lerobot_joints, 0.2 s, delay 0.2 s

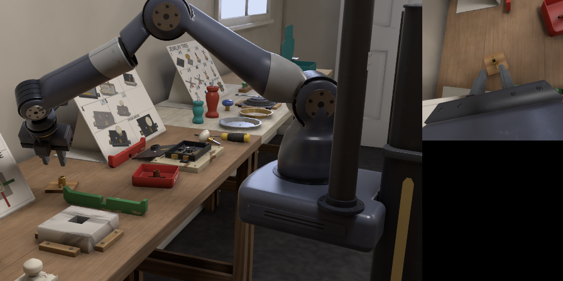R joints -33 66 51 -40 69 -67, 640 215 852, 31 -52 -80, -89 -46 -5, 31. Torso joints 484. Base. Camera -315 1121 1266, 47 -84 -27, -87 -50 2
{"j1.pos": -32.8, "j2.pos": 66.3, "j3.pos": 51.0, "j4.pos": -40.2, "j5.pos": 69.3, "j6.pos": -66.5, "grip.pos": 29, "t1.pos": 483.8, "forward.pos": 0.0, "left.pos": 0.0, "turn_left.pos": 0.0}

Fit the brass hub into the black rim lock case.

{"j1.pos": -33.2, "j2.pos": 69.0, "j3.pos": 50.3, "j4.pos": -45.6, "j5.pos": 69.4, "j6.pos": -68.6, "grip.pos": 29, "t1.pos": 483.9, "forward.pos": 0.0, "left.pos": 0.0, "turn_left.pos": 0.0}
